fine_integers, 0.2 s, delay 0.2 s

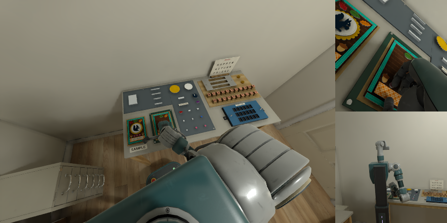R 319 -110 4, -7 2 -100, 96 -26 -7, 10, tips 17 29 107, 18 64 106, 7 43 74, -10 40 65, -22 39 59. Base. Head -28 60. Camera 108 -33 667, 44 -23 -87, -46 -89 0
31895,-11040,415,-24446,-18726,649,1008,1725,2871,10667,1805,6417,10586,663,4342,7418,-992,3985,6548,-2153,3898,5933,0,0,0,-4825,10553

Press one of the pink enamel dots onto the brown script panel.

31641,-11193,1153,-24392,-18696,806,1106,1721,2880,10665,1713,6520,10887,662,4347,7433,-998,3985,6560,-2064,3921,5901,-6,-6,2,-4825,10551
